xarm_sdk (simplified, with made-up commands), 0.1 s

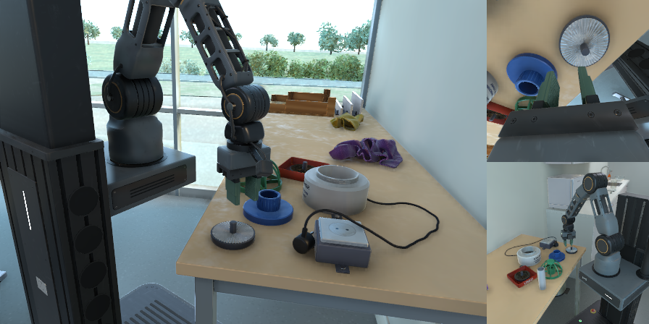R 46 -363 83, 0 -1 -100, -92 38 0, 34. Base. Camera -480 -734 382, 77 55 -33, 59 -81 4
arm.set_servo_cartesian([46.0, -362.5, 82.7, -179.7, -0.3, -112.4])
arm.set_gripper_position(304)
base.move(0.0, 0.0, 0.0)

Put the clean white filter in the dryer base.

arm.set_servo_cartesian([12.9, -367.1, 77.0, -180.0, -0.1, -117.0])
